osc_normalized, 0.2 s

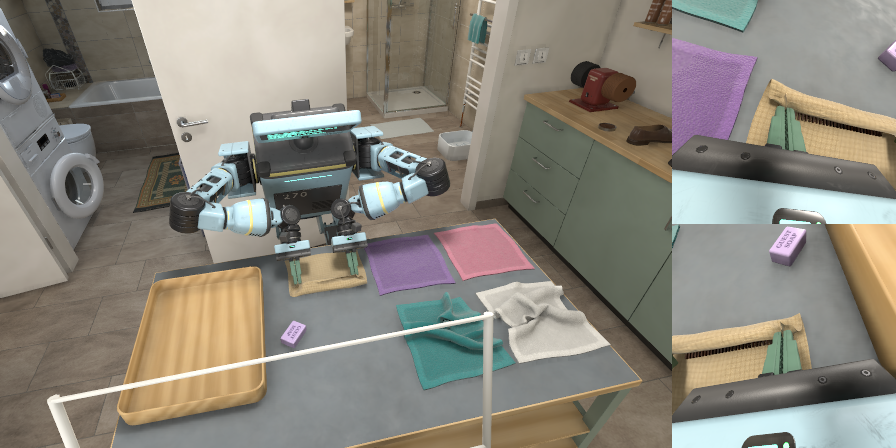R 492 -95 28, 73 0 -68, 1 -100 0, 2. L 494 90 25, 73 0 -69, -1 -100 0, 1. Base. Camera 1389 -112 910, -79 13 -60, 20 98 -4

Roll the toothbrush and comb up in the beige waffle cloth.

[0.000, 0.000, 0.000, 0.000, 0.000, 0.000, 1.00, -0.004, 0.000, -0.004, 0.000, 0.000, 0.000, 1.00, 0.000, 0.000, 0.000]
